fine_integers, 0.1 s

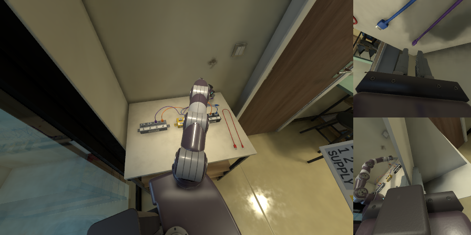R 468 -264 334, 43 88 -22, 72 -48 -49, 7. L 503 697 51, 66 11 -74, -29 95 -12, 20. Base. Head 70 52. Camera -32 72 741, 21 58 -79, 94 -34 0
46769,-26441,33422,-18443,-5533,-10475,714,50341,69739,5124,-4109,23744,-81,2037,0,0,0,12207,9074

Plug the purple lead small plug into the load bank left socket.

46777,-26440,33492,-18290,-5518,-10587,0,50856,70075,3771,-5139,22443,-858,2037,-10,-10,-3,12193,9075
